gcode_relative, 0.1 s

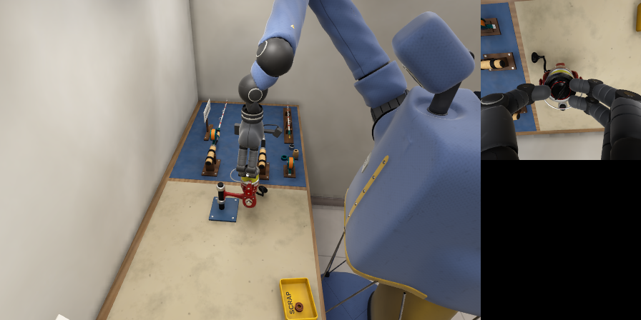R 493 30 200, 0 0 -100, -6 100 0, 28, tips 0 -27 159, 15 23 161, -15 24 161. Camera 327 718 781, 22 -76 -61, -96 -28 0

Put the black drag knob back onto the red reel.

G91 G1 X-0.7 Y0.3 Z-0.2 A0.0 B0.0 C-10.6 S13.1
